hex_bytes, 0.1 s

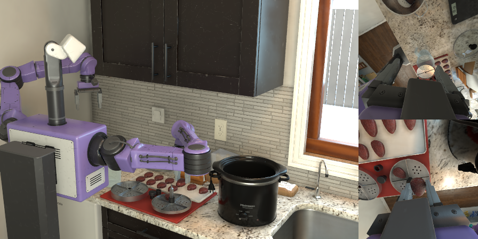R 20 729 1669, 1 100 1, 85 0 -53, 38. L -426 504 1995, 0 100 0, 92 0 39, 94. Base. Camera 1780, 0 27 96, 100 -1 0

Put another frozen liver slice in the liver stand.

75F7F38A08117F37F7A33800800800800800800000800800800
